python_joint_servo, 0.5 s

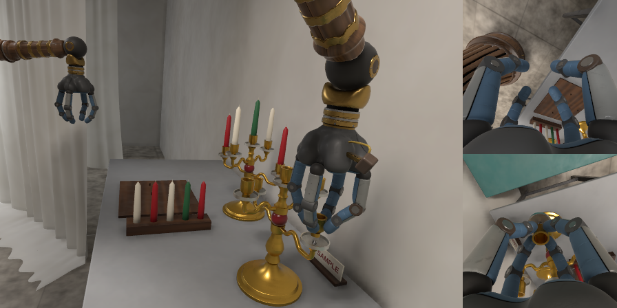R joints 78 98 -122 82 104 -60 -96, 573 -718 238, 0 0 -100, -9 100 0, 24, tips 0 -20 179, 22 0 179, 0 24 179, -22 0 178. L joints 84 66 -100 132 66 -98 -83, 471 359 259, 0 0 -100, 66 75 0, 59, tips 0 40 179, 39 0 179, 0 -39 179, -39 0 179. Torso joints 465. Camera 93 -936 468, 69 68 -24, 71 -69 11
right.servo_j([1.353, 1.710, -2.133, 1.437, 1.817, -1.043, -1.681])
right.gripper.move(0.024)
right.move_thumb(0.000, -0.020, 0.179)
right.move_index(0.022, 0.000, 0.179)
right.move_middle(0.000, 0.024, 0.179)
right.move_ring(-0.022, 0.000, 0.178)
left.servo_j([1.464, 1.160, -1.742, 2.302, 1.150, -1.715, -1.450])
left.gripper.move(0.059)
left.move_thumb(0.000, 0.040, 0.179)
left.move_index(0.039, 0.000, 0.179)
left.move_middle(0.000, -0.039, 0.179)
left.move_ring(-0.039, 0.000, 0.179)
torso.move(0.465)

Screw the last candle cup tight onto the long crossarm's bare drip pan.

right.servo_j([1.350, 1.697, -2.134, 1.421, 1.815, -1.046, -1.689])
right.gripper.move(0.009)
right.move_thumb(0.000, -0.009, 0.173)
right.move_index(0.006, -0.001, 0.171)
right.move_middle(0.001, 0.007, 0.170)
right.move_ring(-0.009, 0.000, 0.171)
left.servo_j([1.464, 1.160, -1.742, 2.301, 1.150, -1.715, -1.450])
left.move_thumb(0.000, 0.041, 0.179)
